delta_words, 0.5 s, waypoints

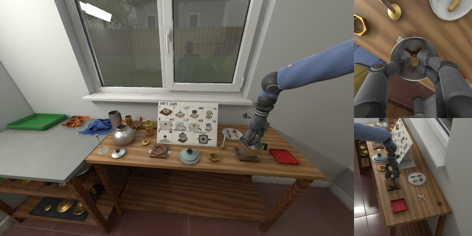R 430 466 537, 0 100 -1, 87 0 49, 15, tips 0 -19 176, 15 18 177, -15 19 177. Base. Camera 577, 0 49 87, 100 0 0

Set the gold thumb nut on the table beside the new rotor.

R right 31 up 59 away 26 cw 9 close 15t500513494i500492497m500490496 B500500500
